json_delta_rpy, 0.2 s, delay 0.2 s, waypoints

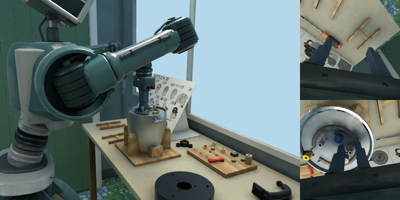R 367 64 970, 0 1 -100, 0 100 1, 22. L 346 333 986, 0 0 -100, -50 87 0, 72. Base. Camera -63 -829 1207, 45 87 -21, 89 -46 1

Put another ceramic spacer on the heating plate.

{"right": {"position": {"x": 6.8, "y": -5.5, "z": 32.6}}, "left": {"position": {"x": -0.3, "y": 0.3, "z": 0.2}, "rotation": {"roll": 0.1, "pitch": 0.0, "yaw": 0.3}}, "base": {"forward": -0.5, "left": -0.3, "turn_left": 0.0}}
